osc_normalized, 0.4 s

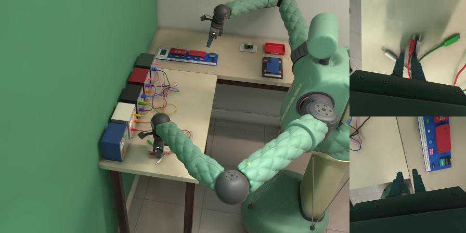R 590 -423 201, 26 0 -97, -2 -100 0, 23. L 746 292 15, 5 0 -100, 5 -100 0, 17. Base. Camera 492 1458 1366, 11 -72 -68, -99 -16 1

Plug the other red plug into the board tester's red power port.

[0.000, 0.000, 0.000, 0.000, 0.000, 0.000, 0.58, -0.005, 0.010, -0.004, 0.000, 0.000, 0.000, 0.69, 0.000, 0.000, 0.000]
